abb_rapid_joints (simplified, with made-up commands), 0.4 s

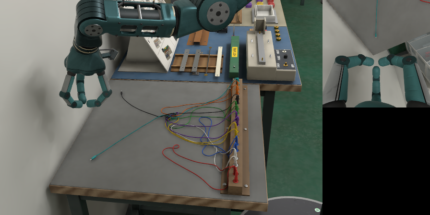R joints -24 49 52 -32 -87 -94, 639 210 169, 12 21 -97, -51 85 12, 13, tips 0 -15 136, 13 7 136, -13 8 136. Torso joints 748. Base. Camera 290 979 677, 17 -82 -54, -99 -16 -6
MoveAbsJ [-24.2,49.0,52.1,-31.9,-86.6,-93.8], v10, fine, tool0;
g_MoveTo 13.4;
Set_thumb [0.0,-15.0,136.5];
Set_index [12.7,7.3,135.9];
Set_middle [-13.2,7.6,136.2];
Set_torso [748.1];
Set_base [0.0,0.0,0.0];

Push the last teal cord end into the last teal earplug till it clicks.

MoveAbsJ [-24.2,49.1,53.2,-31.9,-87.6,-94.4], v150, fine, tool0;
g_MoveTo 13.3;
Set_thumb [0.0,-15.2,136.6];
Set_index [13.0,7.3,136.1];
Set_middle [-13.7,7.2,136.4];
Set_torso [705.2];
Set_base [0.1,0.0,0.0];
